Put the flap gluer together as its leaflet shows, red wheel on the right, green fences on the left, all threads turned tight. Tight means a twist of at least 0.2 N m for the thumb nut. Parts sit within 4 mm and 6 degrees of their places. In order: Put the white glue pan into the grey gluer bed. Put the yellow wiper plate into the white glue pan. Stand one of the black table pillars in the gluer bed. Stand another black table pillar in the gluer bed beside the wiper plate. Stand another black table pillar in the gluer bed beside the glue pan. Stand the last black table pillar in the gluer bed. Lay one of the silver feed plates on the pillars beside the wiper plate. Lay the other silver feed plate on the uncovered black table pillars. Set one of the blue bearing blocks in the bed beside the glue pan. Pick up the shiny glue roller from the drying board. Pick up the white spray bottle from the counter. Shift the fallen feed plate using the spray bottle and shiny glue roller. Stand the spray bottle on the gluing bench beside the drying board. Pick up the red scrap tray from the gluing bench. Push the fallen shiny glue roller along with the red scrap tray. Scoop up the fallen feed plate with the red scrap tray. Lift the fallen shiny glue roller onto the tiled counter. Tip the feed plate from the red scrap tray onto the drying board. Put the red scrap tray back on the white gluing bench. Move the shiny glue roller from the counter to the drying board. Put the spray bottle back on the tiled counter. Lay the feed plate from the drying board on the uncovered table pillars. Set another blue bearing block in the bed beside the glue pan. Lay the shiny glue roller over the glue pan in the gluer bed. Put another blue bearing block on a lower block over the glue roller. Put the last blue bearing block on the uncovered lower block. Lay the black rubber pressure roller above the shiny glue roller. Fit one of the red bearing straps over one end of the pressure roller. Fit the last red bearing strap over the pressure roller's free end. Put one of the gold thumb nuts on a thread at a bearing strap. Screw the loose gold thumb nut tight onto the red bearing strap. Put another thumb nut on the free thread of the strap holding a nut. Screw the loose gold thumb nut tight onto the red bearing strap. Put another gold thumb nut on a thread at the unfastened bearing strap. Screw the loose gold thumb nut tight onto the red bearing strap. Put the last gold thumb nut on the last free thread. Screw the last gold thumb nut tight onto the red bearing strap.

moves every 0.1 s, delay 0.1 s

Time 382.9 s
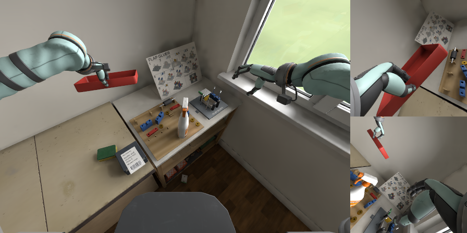C552 R563576343483593531443465574064t512501604i518578605m503577605e632544258 L432584358501600500517500401000t514465604i518456605m503455604e383548282 E500548

R507509481488494493500
R505506483489494494500
R504504484491495495500
R503501487493495497500
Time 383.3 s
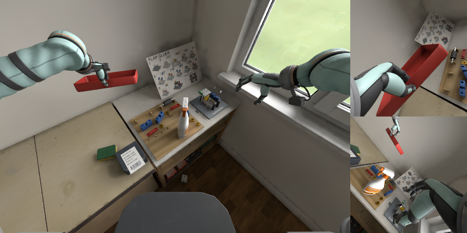C552 R566580335492599513434485573064t512501604i518578605m503577605e632540257 L432584358501600500517500401000t513466604i517456605m503455604e383547282 E500548

R502500491495496498500
R501500494497498499500
hold
hold
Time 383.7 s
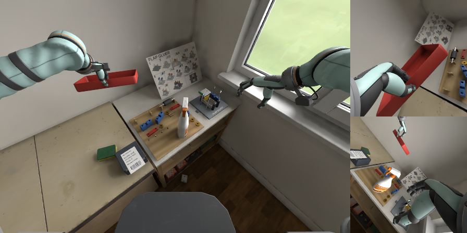C552 R567581332494600506430491571064t512501604i518578605m503577605e632539256 L432584358501600500517500401000t513466604i517456605m503455604e383547282 E500548

hold
hold
hold
R501499498
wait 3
B500500503
B500500511
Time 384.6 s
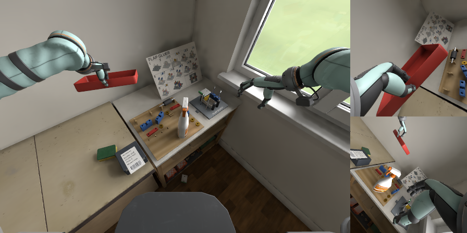C552 R567581332494600506430491571064t512501604i518578605m503577605e632539256 L432584358501600500517500401000t513466604i517456605m503455604e383547282 E500548

B499500520
B499500530
B499500539
B498500546
